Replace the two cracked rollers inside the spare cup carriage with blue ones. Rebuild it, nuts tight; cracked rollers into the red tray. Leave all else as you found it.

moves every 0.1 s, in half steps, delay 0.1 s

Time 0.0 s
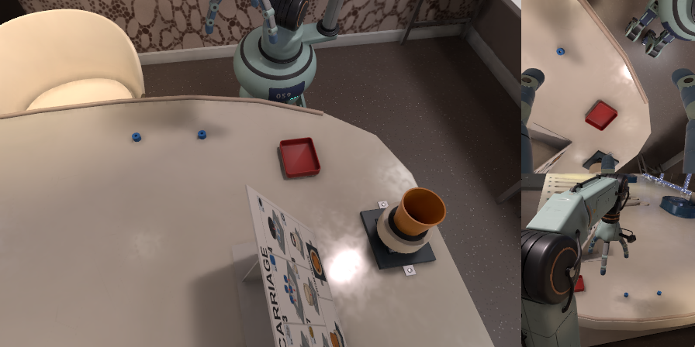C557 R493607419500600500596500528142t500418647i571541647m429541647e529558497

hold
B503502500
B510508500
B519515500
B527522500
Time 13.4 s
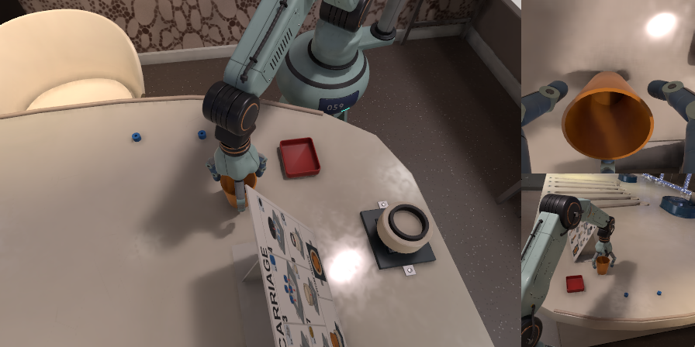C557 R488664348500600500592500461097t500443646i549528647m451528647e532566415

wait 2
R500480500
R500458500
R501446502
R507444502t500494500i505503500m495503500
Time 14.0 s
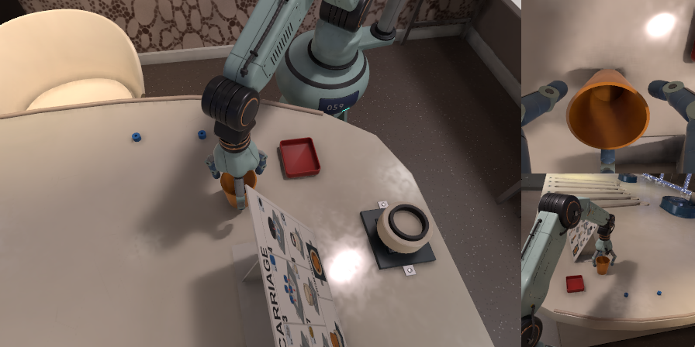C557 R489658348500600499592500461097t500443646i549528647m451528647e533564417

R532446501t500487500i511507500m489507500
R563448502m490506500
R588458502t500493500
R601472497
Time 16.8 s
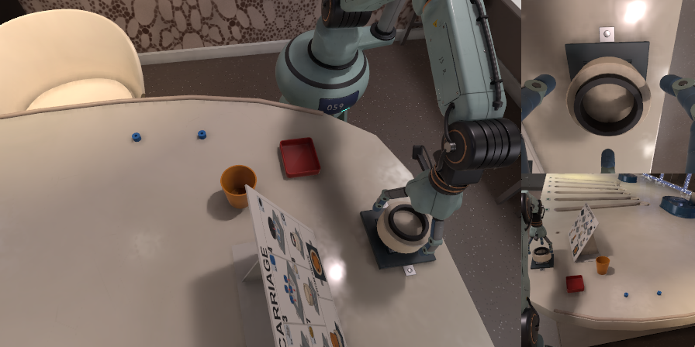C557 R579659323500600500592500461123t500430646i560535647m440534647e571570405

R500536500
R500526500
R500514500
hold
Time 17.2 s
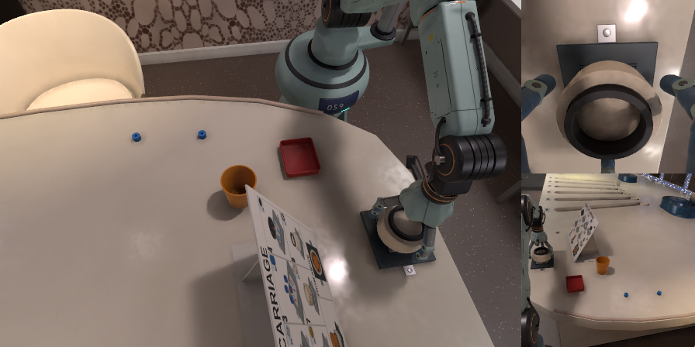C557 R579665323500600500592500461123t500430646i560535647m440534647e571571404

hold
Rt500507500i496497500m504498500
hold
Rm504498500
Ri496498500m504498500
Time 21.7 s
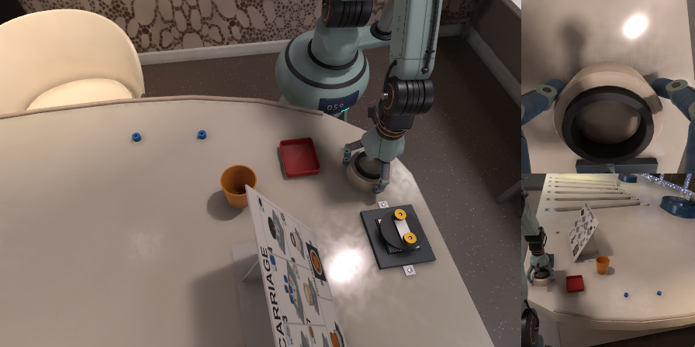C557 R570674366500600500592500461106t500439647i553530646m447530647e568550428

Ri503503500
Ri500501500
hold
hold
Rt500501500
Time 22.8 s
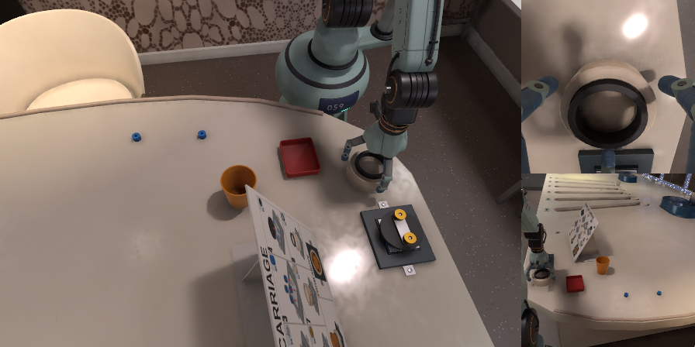C557 R571668366500600499592500461118t500433647i558534647m442534647e567548432

R502458493500514500500
R503466486502526499500t500506500i495497500m505497500
R505474479502530499500t500512500i489494500m510494500
R507480472500534500500i489494500m511494500
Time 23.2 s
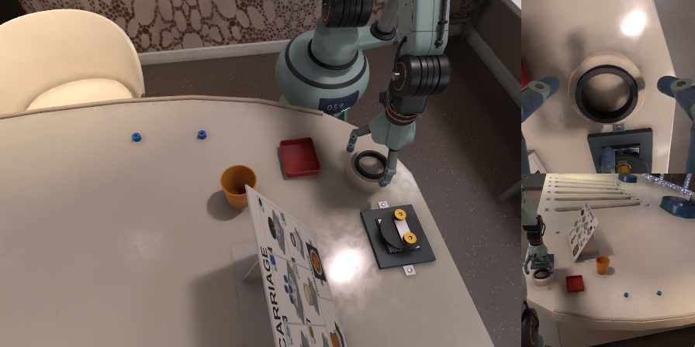C557 R571660364500600500586500449112t500436647i556532647m444532647e567547435

R507486467500534500500t500507500i490494500m510494500
R508490465500534500500t500504500i490494500m511494500
R508492465500534500500t500503500i490494500m510494500
R508494465500534500500t500506500i490494500m510494500
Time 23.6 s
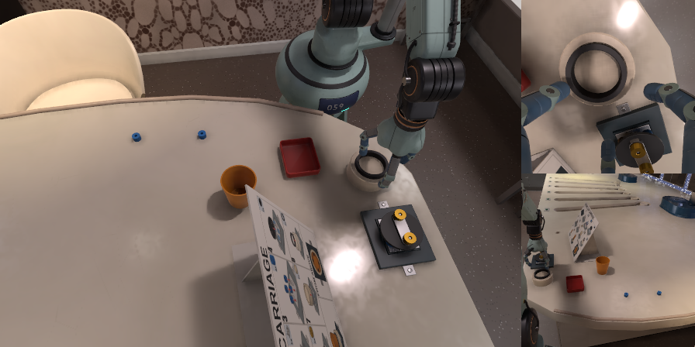C557 R573657356500600500567500426083t500447647i541524647m459524647e568549430

R508494465500534500500t500508500i490494500m510494500
R508496465500534500500t500511500i490494500m510494500
R508496465499532498500t500512500i490494500m510494500
R508498465499534498500t500512500i490494500m510494500
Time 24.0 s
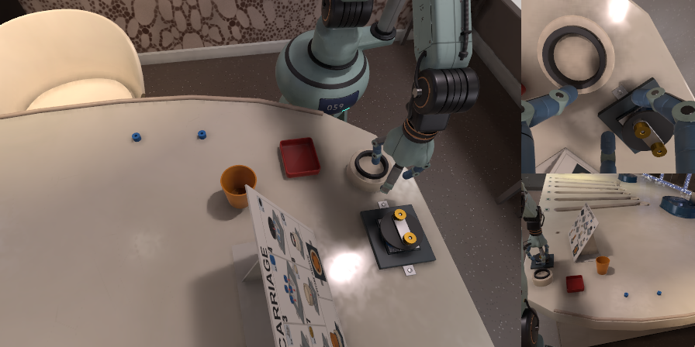C557 R574656348500600500546500411057t500458647i530517647m471517647e569553425

R508498465498534501500t500512500i496497500m504498500
R508500465498534501500t500512500i496498500m504498500
R508500465500534500500t500504499i494497498m506496498
R508500465500534500500t500504500i498499500m502499500
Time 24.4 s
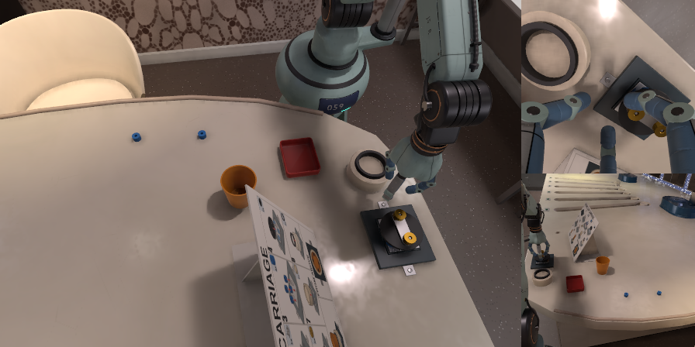C557 R576656340500600500520500402038t500472647i523513646m477513646e569557419

R508500465500534500500t500505498i494497498m506497498
R508502465499532498500t500512496i488493495m511494495
R508506465499532498500t500502499i498499499m502499499
R507508467498532501500t500497502i505503502m495503502
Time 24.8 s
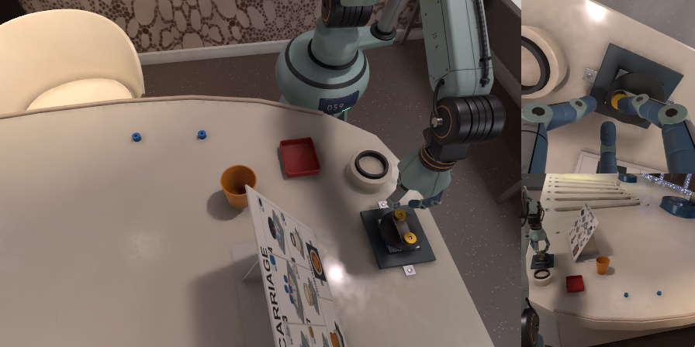C557 R578656332500600500495500400020t500480644i514508643m485509643e570562413

R504504482498520501500
hold
R500500500500500500500
hold
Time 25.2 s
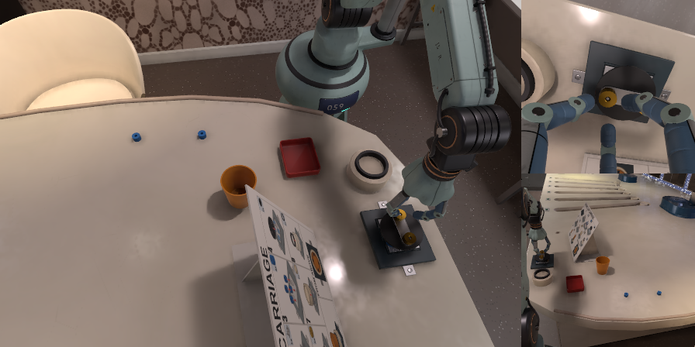C557 R578657330500600500486500401035t500474647i522513646m478513646e571564411

R500500500
R500502500
R500518500
R500536500
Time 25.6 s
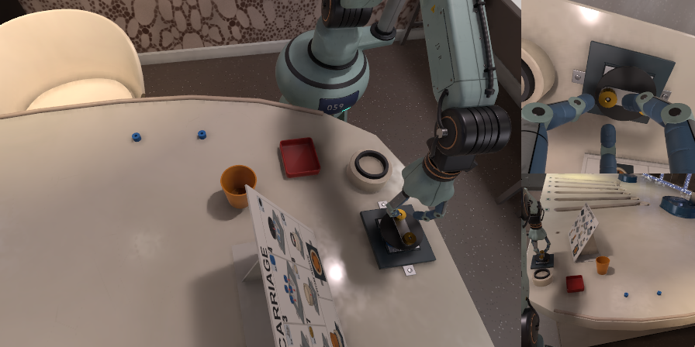C557 R578658330500600500486500401035t500474647i522513646m478513646e571564411

R500536500
R500526500
R500516500
hold
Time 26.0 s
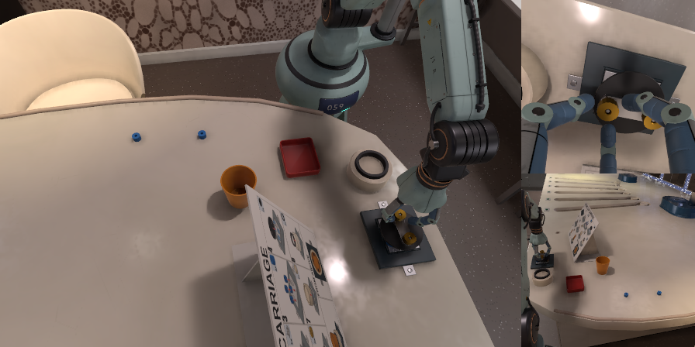C557 R578664330500600500486500401035t500474647i522513646m478513646e571566409

R500500500
Rt500505500i496498500m504498500
hold
Rt500505500i496498500m504498500
Rt500505500i496497500m504497500
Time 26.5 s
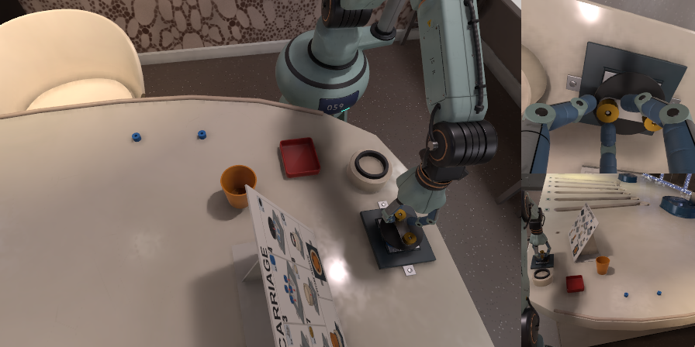C557 R578664330500600500486500401028t500479647i519511646m481511646e571566409

Rt500505500i496497500m504497500
Rt500505500i496497500m504497500
Rt500500499i496498500m501500500
Rt500505498i495497498m505497498
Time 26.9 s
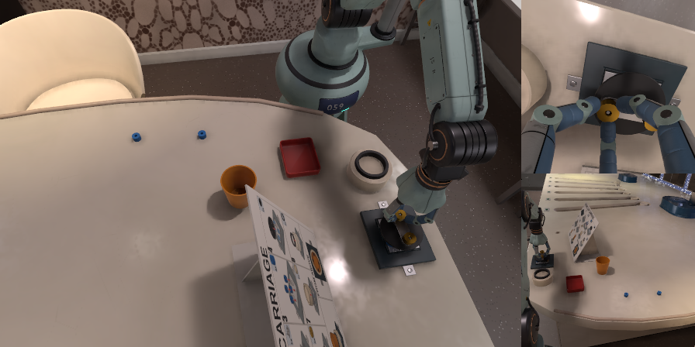C557 R578664330500600500486500401022t500481647i516509647m483510647e571566409

Rt500511495i488493494m512493494
Rt500516492i482490489m518489489
Rt500516492i482490488m519489488
Rm518489489
hold
Ri483490490
hold
R500498500500498500500
R500500500500486500500
R500500500500474500500
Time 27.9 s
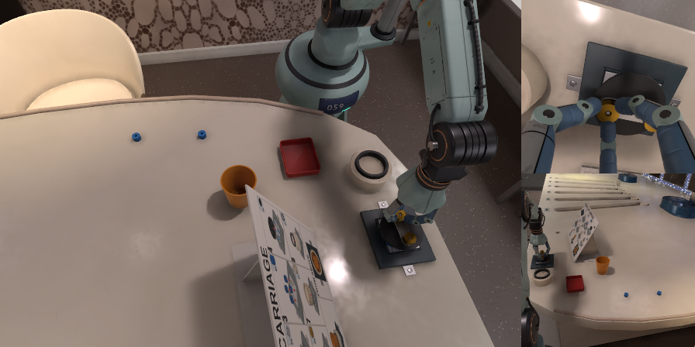C557 R578665330500600500491500400018t500483646i515509646m485509646e571566409

R500500500500460500500
R500500500500450500500
R500500500500438500500
R500500500500426500500
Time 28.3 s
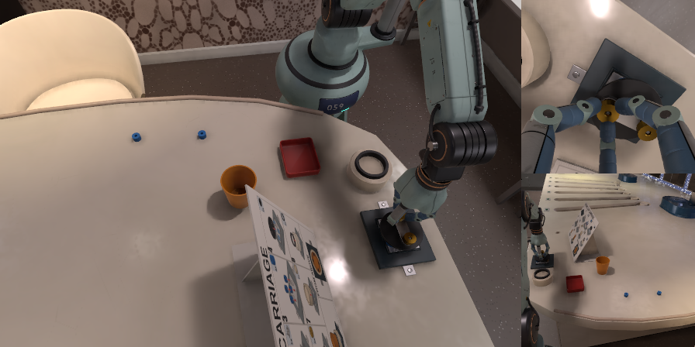C557 R578665330500600500528500404018t500483646i514509646m484508646e571566409

R500500500500410500500
R500500500500400500500
R500500500500396500500
R500500500498394501500
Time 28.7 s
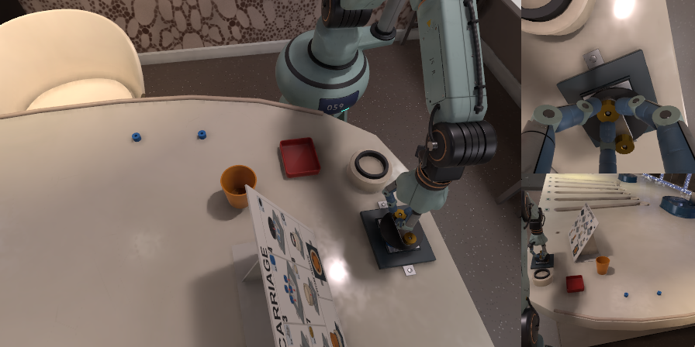C557 R578665330500600500585500447018t500483646i514509646m484508646e571566409

R502500499498396501500
R502500499500396500500
R500500500500394500500
R500500500500392500500i484488490
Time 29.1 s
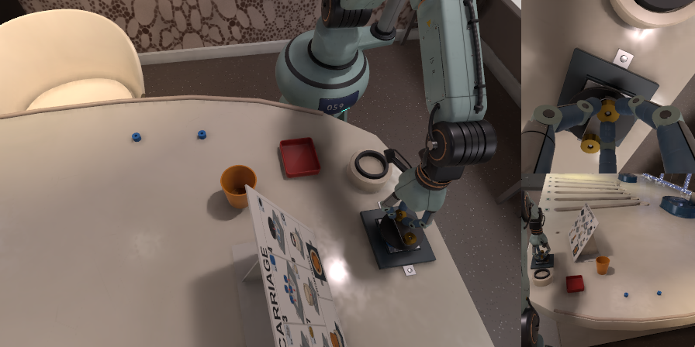C557 R578665330500600500597500525018t500483646i514509646m484508646e571566409

R500500500500396500500
R500500500500396500500
R500500500498394501500
R500500500498402501500
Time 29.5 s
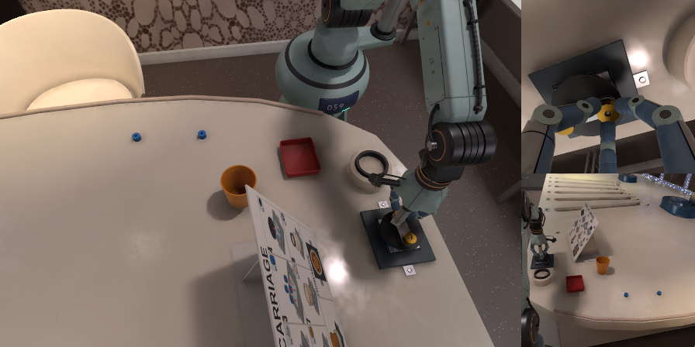C557 R578665330500600500549500587018t500483646i515508646m485509646e571566409

R500500500500440500500
R500500500500480500500
hold
hold
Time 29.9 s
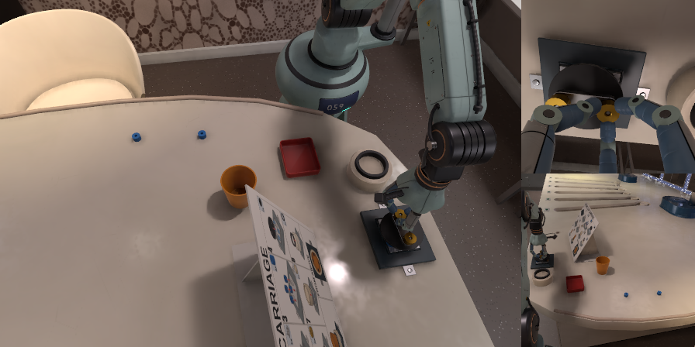C557 R578665330500600500524500597018t500483646i515508646m485509646e571566409

Rt500508496i491494495m510495495
Rt500501500i499500500m501500500
Rt500498500i502501500m498501500
Rt500496500i503502500m496502500
Rt500495500i505502500m496502500
Rt500495500i504502500m496502500
Rt500497500m498501500
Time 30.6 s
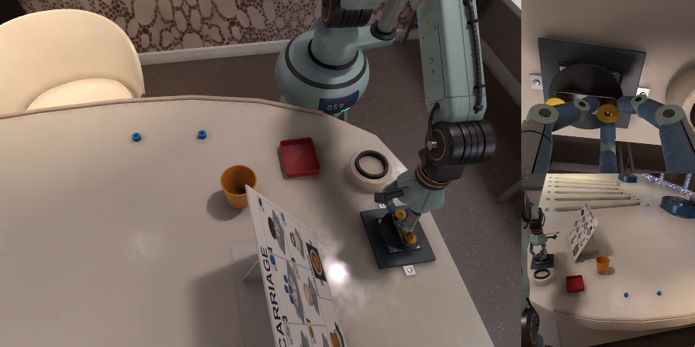C557 R578665330500600500525500597028t500478647i519511646m481511646e571566409

hold
R500500500500508500500
R500498500500522500500
R500498500500548500500
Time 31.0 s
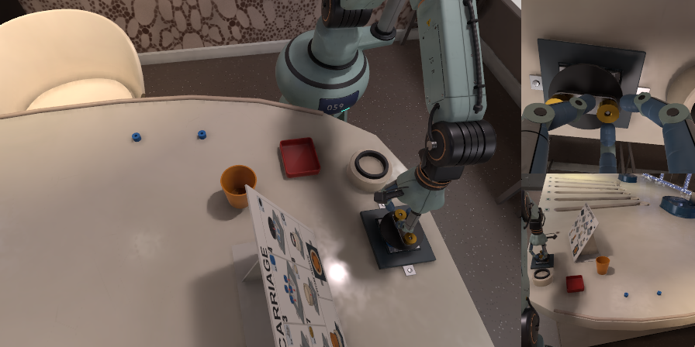C557 R578665330500600500529500596032t500476647i521512646m479512646e571566409

R500500500500578500500
R500500500502596499500
R500500500502602499500
R500500500500602500500
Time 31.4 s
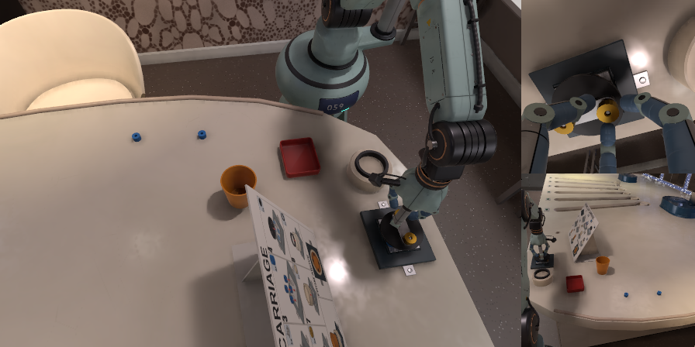C557 R578664330500600500578500562032t500476647i521512646m479512646e571566409

R500500500500602500500
R500500500500604500500
R500500500502604499500
R500500500502600499500
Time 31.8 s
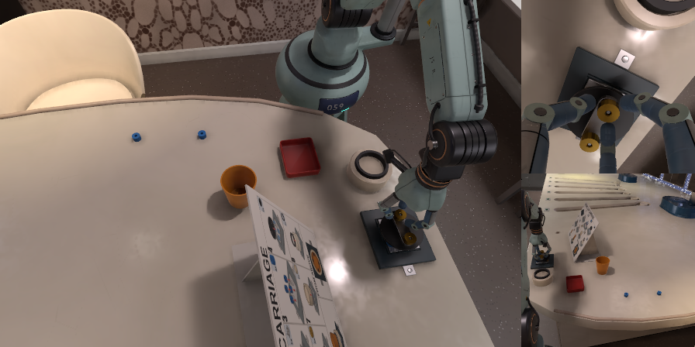C557 R578664330500600500600500497032t500476647i521512646m479512646e571566409

R500500500500602500500
R500500500500604500500
R500500500500600500500
R500502500500602500500
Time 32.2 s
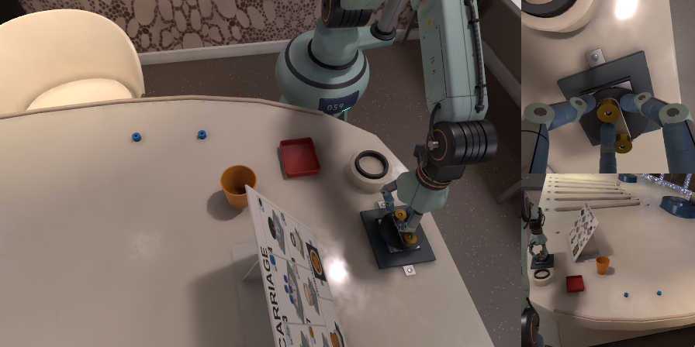C557 R578664330500600500569500428032t500476647i521512646m479512646e571566409

R500500500499602498500
R500500500499600498500
R500500500500602500500
R500500500502604499500
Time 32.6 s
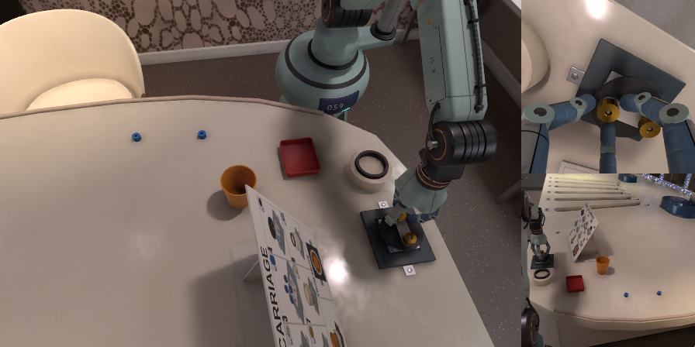C557 R578664330500600500499500400032t500476647i521512646m479512646e571566409

R500500500500602500500
R500500500500602500500
R500500500500602500500
R500500500500604500500
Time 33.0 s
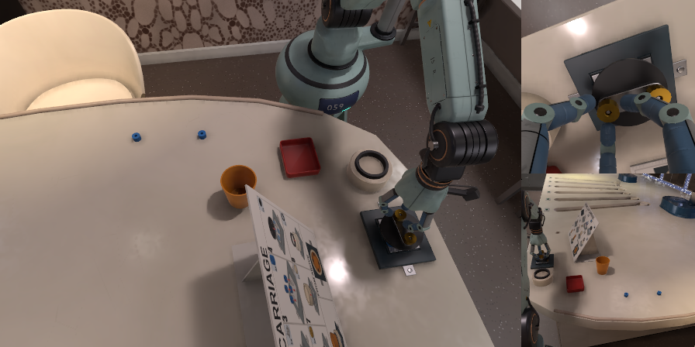C557 R579664330500600500422500437032t500476647i521512646m479512646e571566409

R500500500499604498500
R500500500499604498500
R500500500500602500500
R500500500500602500500
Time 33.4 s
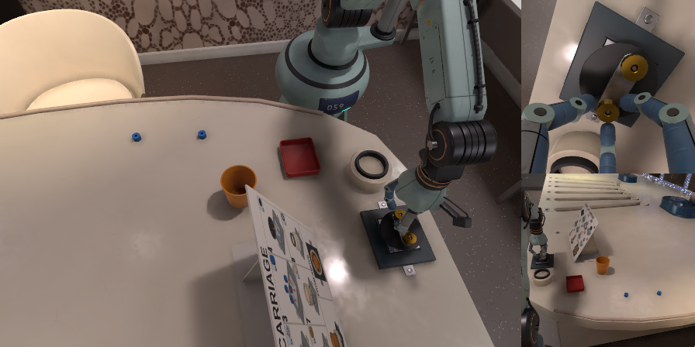C557 R578664330500600500400500501032t500476647i521512646m479512646e571566409

R500500500500602500500
R500500500500604500500
R500500500500602500500
R500500500500578500500
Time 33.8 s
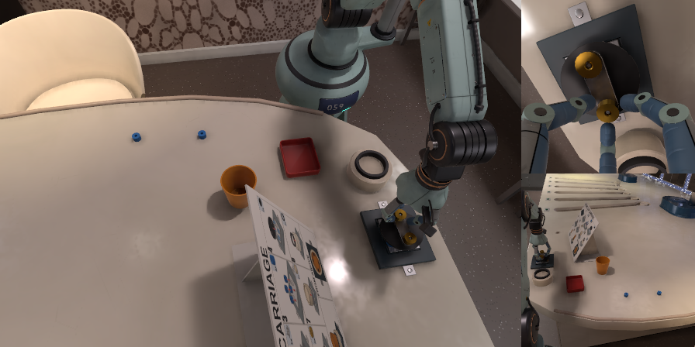C557 R578664330500600500438500578032t500476647i521512646m479512646e571566409

R500500500500536500500
hold
hold
Rt500505500i496498500m504498500
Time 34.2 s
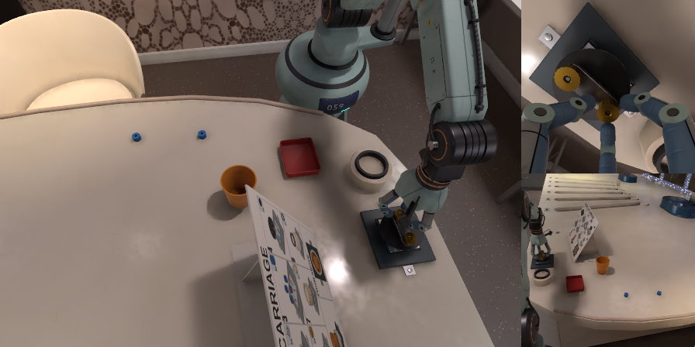C557 R578664330500600500460500592032t500476647i521512646m479512646e571566409

hold
Rt500505500m504498500
Rt500505500i496498500m504498500
Rt500505500i496498500m504498500
Rt500500499i498499500m501500500
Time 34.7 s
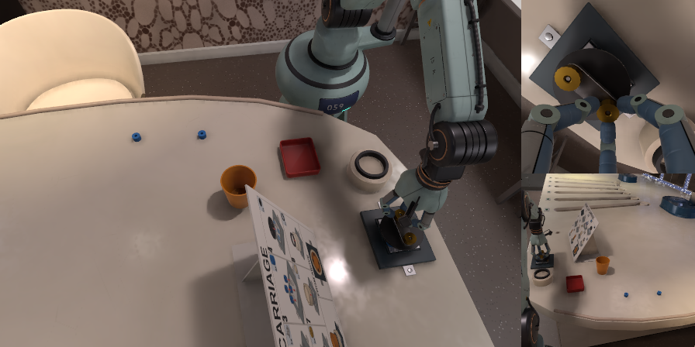C557 R578664330500600500460500592021t500482648i516510647m483510647e571566409

Rt500506497i493496497m507496496
Rt500512494i487492492m514492492
Rt500517492i482489488m519489488
hold
R500498500500476500500i483490490
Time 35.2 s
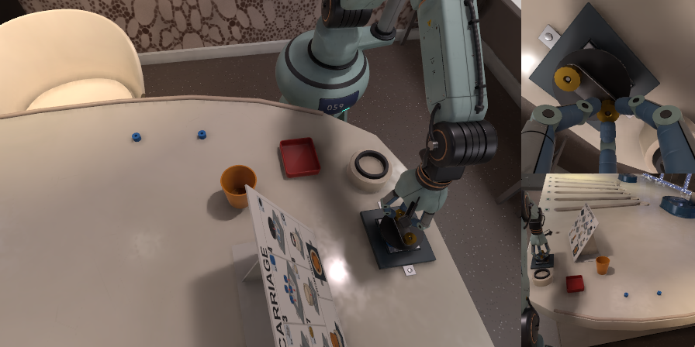C557 R578665330500600500460500592018t500483646i515509646m485509646e571566409

R500498500500434500500t500515493m518490490
R500498500500406500500
R500498500500396500500
R500498500500394500500
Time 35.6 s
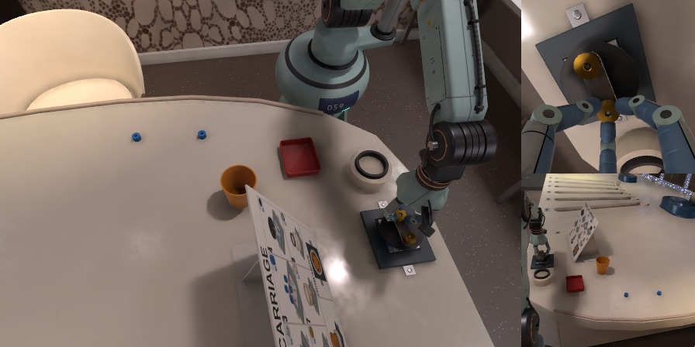C557 R578665330500600500419500559018t500483646i515509646m485509646e571566409

R501498502500396500500
R501498502500394500500
R500498500500396500500
R500498500500396500500
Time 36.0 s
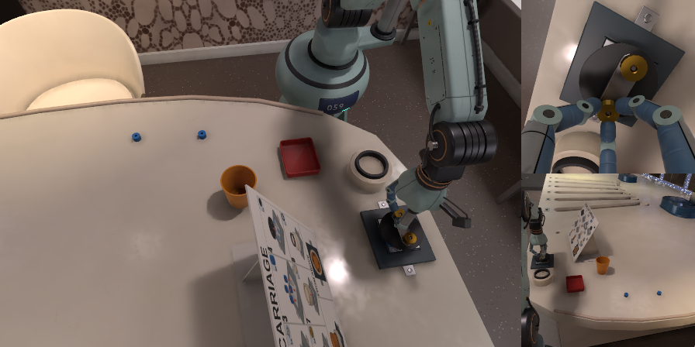C557 R579664330500600500404500474018t500483646i515509646m485509646e571566409

R500500500498394501500
R500500500498394501500
R500498500500394500500
R500498500500394500500
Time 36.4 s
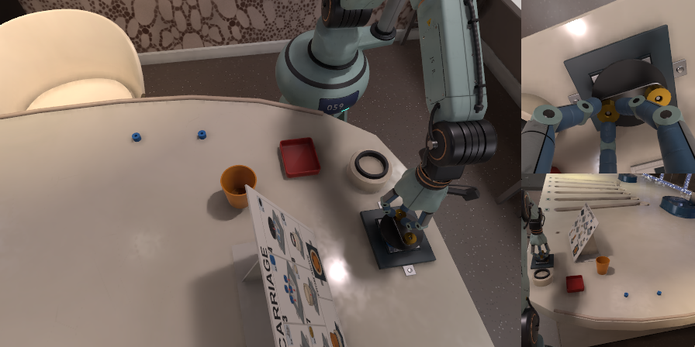C557 R579664330500600500452500413018t500483646i515509646m484509646e571566409

R500498500500394500500
R500498500500396500500
R500500500500394500500
R500500500498394501500
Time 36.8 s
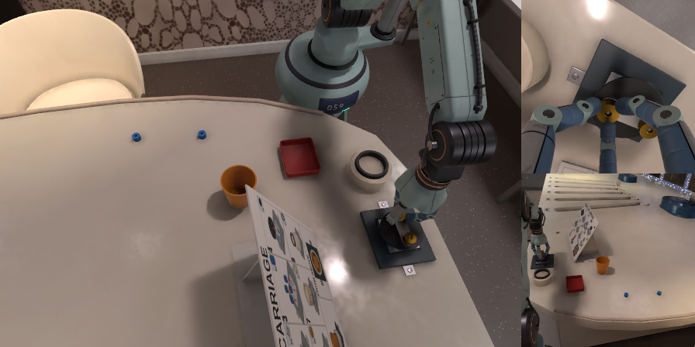C557 R578664330501600500530500405018t500483646i515509646m484509646e571566409

R500498500498396501500
R502498499501396502500
R502500499501396502500
R500500500500396500500i484489490
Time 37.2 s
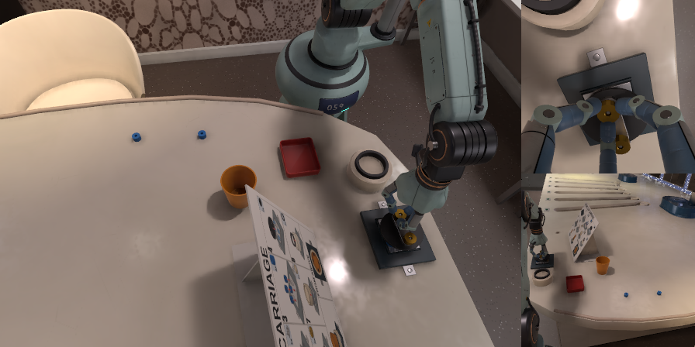C557 R579664330500600500589500455018t500483646i515509646m485509646e571566409

R500500500500394500500
R500500500500396500500
R500498500498398501500
R500498500498396501500
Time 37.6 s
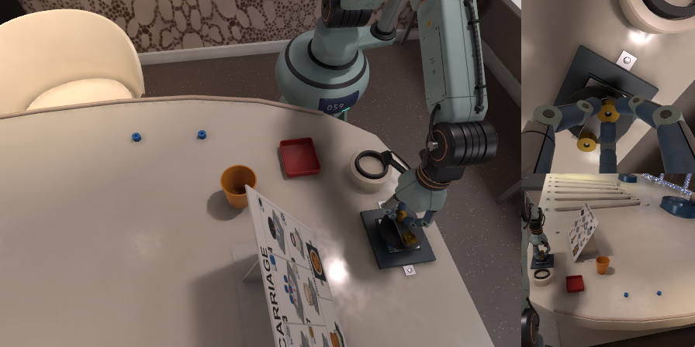C557 R578664330500600500595500532018t500483646i515509646m485509646e571566409

R500500500500394500500
R500500500500394500500
R500500500500396500500
R500500500500420500500
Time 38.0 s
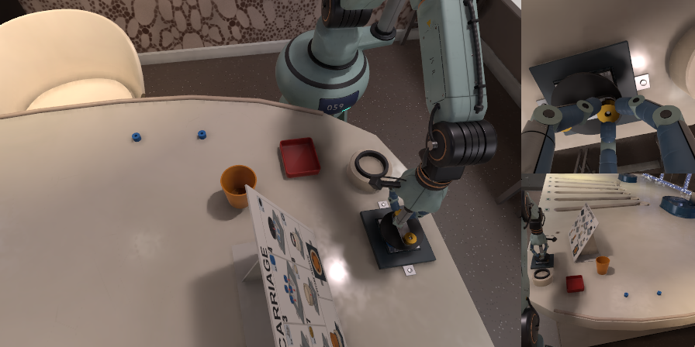C557 R578664330500600500551500586018t500483646i515509646m485509646e571566409

R500500500500462500500
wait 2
Rt500511495i487492493m514492493
Rt500504498i496497498m505497498
Rt500499500i501500500m499500500
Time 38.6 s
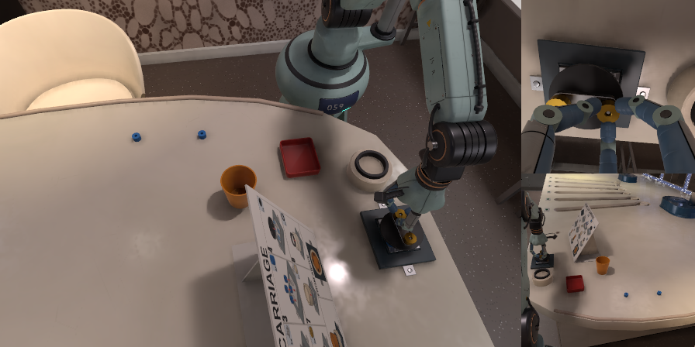C557 R578664330500600500527500596020t500482646i516509646m484509646e571566409

Rt500497500i503501500m497501500
Rt500495500i504502500m496502500
R500500500
hold
Ri501501500
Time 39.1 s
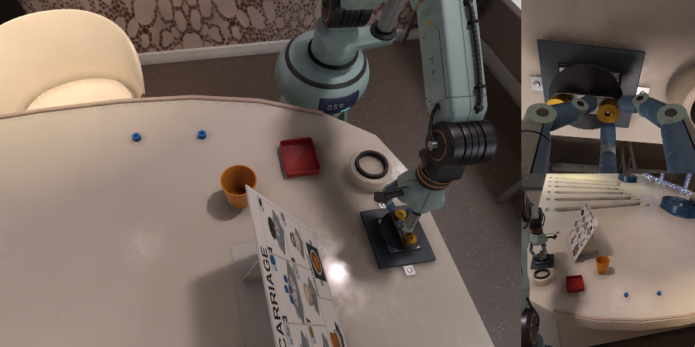C557 R578664330500600500527500596029t500477647i520511646m480511646e571566409

R500500500500502500500t500499500
R500500500500516500500i501501500
R500498500500534500500m499501500
R500498500500562500500
R500500500500588500500
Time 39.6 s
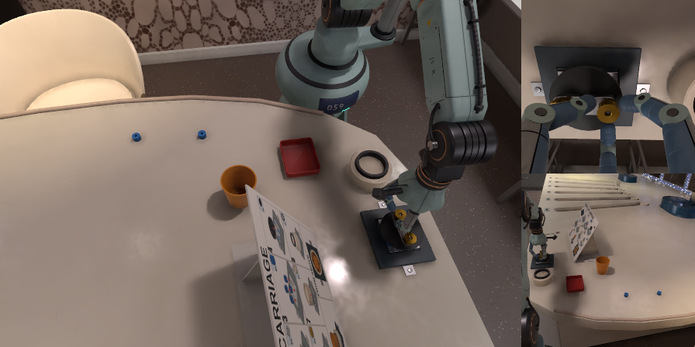C557 R578664330500600500545500589031t500476647i521512646m480512647e571566409

R500500500500600500500
R500500500500602500500
R500500500500600500500
R500500500502602499500
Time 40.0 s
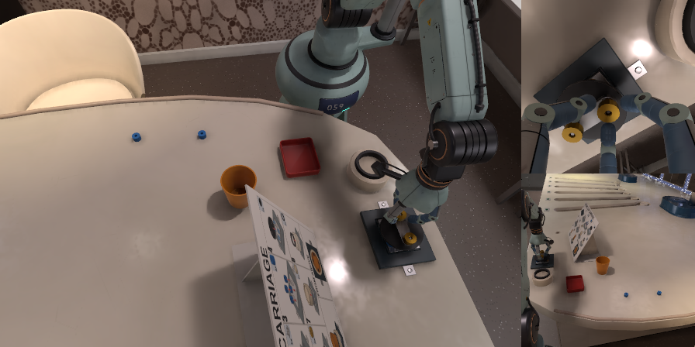C557 R578664330500600500590500544032t500476647i521512646m479512647e571566409

R500500500502602499500
R500500500500604500500
R500500500500602500500
R500500500499602498500
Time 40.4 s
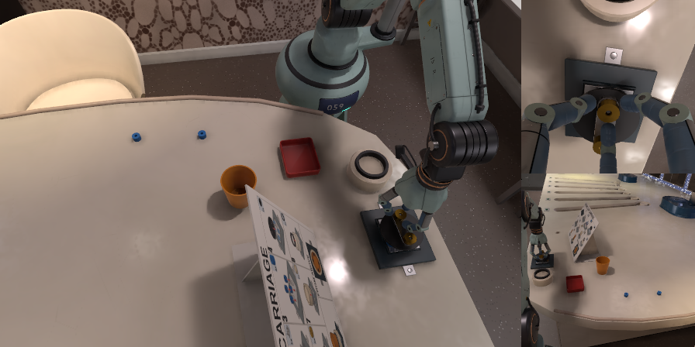C557 R578664330500600500595500467032t500476647i521512646m479512647e571566409

R500500500499602498500
R500500500500602500500
R500500500502602499500
R500500500502602499500
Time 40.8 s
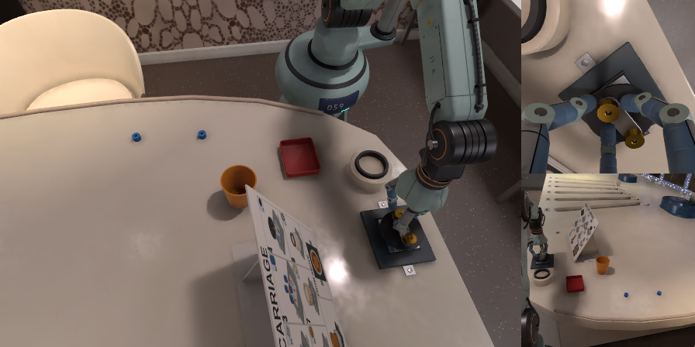C557 R578664330500600500544500410032t500476647i521512646m479512647e571566409

R500500500500602500500
R500500500500602500500
R500500500500602500500
R500500500500604500500
